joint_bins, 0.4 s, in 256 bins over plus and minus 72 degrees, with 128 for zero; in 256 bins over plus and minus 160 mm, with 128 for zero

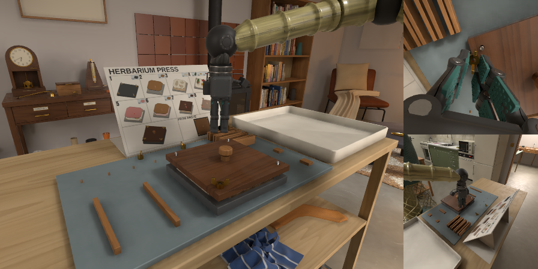R joints 110 56 60 98 99 76 -168, 765 -387 930, 0 -1 -100, -42 91 0, 16. Torso joints 639. Base. Camera 539 235 1140, 39 -86 -34, -91 -42 1

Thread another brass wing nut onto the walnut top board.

128 130 127 133 126 127 131 0 128 128 128 128
